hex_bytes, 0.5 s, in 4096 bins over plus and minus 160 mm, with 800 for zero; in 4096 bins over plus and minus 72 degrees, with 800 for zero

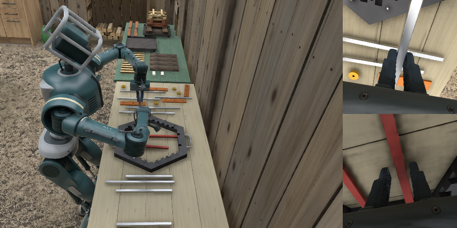R -101 1006 1093, -10 100 0, 4 1 -100, 28. L -121 901 1362, 0 100 0, -100 0 -6, 12. Base. Camera 1037, 4 59 81, 100 -7 0

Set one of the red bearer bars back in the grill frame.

8047FE80A800800800FF0800800800800800800FFF800800800
